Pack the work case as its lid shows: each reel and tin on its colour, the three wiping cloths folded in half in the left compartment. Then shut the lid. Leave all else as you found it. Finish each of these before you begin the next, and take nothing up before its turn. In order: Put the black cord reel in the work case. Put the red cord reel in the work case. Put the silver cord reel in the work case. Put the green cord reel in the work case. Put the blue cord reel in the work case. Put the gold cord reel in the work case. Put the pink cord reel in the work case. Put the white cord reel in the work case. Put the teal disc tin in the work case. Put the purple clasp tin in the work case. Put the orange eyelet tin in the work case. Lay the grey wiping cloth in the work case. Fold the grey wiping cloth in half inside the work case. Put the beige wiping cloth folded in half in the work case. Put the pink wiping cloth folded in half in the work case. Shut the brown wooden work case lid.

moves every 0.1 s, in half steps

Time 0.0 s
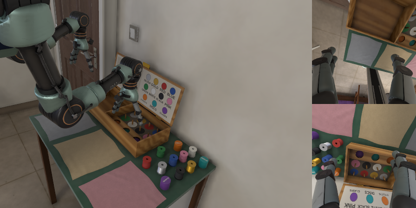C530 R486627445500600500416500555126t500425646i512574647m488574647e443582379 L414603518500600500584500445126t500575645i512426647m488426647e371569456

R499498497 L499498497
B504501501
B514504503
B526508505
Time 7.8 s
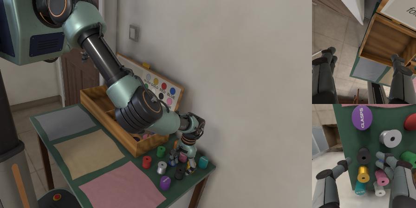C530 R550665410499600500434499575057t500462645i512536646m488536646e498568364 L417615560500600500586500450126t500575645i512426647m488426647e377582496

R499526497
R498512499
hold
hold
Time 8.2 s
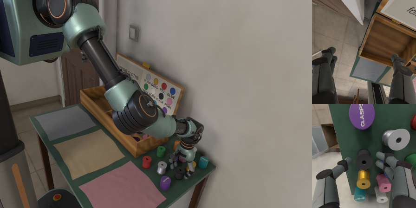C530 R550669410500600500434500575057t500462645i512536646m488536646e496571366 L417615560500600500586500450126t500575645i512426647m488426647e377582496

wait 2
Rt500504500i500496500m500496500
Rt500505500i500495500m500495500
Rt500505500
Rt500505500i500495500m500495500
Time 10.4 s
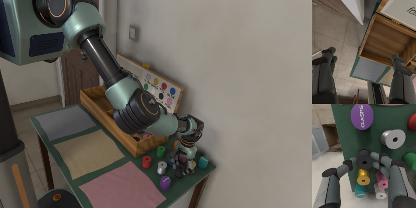C530 R550665410500600500434500575032t500475645i512523646m488525646e497569364 L417615560500600500586500450126t500575645i512426647m488426647e377582496

R499436497
R496420500
R492410505
R478414524t500509498i500494499m500492498
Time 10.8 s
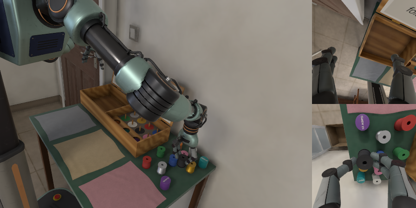C530 R549648411500600500434501575032t500475645i512523646m488525646e506551357 L417615560500600500586500450126t500575645i512426647m488426647e377582496

R462428545t500510497m500491498
R446456563t500511497i500493498m500490498
R436478574500498500500
R432492579
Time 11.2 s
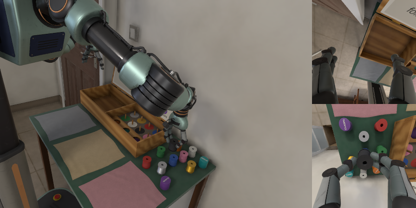C530 R539640423500600500433500574031t500476645i512522646m488525647e508548358 L417615561500600500586500450126t500575645i512426647m488426647e377582496

R434496580
R432496584
R432496585
R432498584
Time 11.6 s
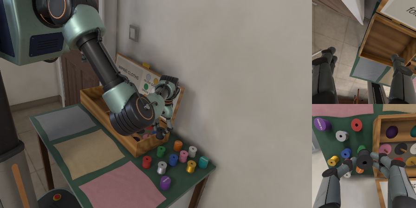C530 R524640443500600500433500574031t500476645i512522646m488525647e495574368 L417615560500600500586500450126t500575645i512426647m488426647e377582496

R433498582
R430498583
R431498581
R434498578
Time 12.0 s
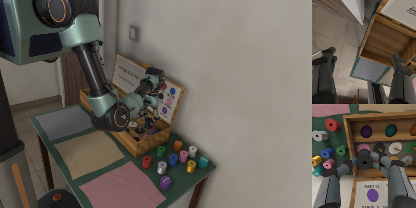C530 R509640461500600500433500574031t500476645i512522646m488525647e476591388 L417615560500600500586500450126t500575645i512426647m488426647e377582496

R441502572
R454518555
R470534534
R486536514
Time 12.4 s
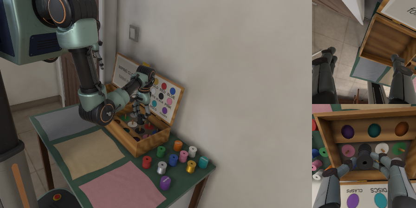C530 R500645472500600499433500574031t500476645i512522646m488525647e462596403 L417615561500600500586500450126t500575645i512426647m488426647e377582496

R495526502
R499512497
hold
hold
hold
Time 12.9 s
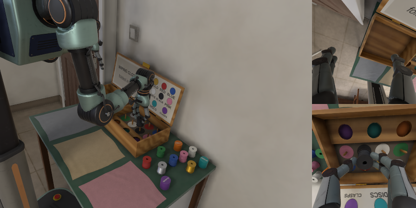C530 R500648472500600500433500574031t500476645i512522646m488525647e461596403 L417615560500600500586500450126t500575645i512426647m488426647e377582496

hold
R501500498
R503500499
hold
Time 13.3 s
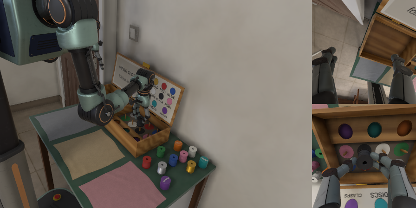C530 R501648472500600500433500574031t500476645i512522646m488525647e461596403 L417615560500600500586500450126t500575645i512426647m488426647e377582496

hold
hold
R501502498
R503506499
R503510499
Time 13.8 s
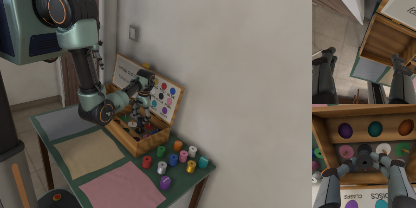C530 R501649472500600500433500574031t500476645i512522646m488525647e462596403 L417615560500600500586500450126t500575645i512426647m488426647e377582496

R501510498
R498510499
R496510499
R499512497
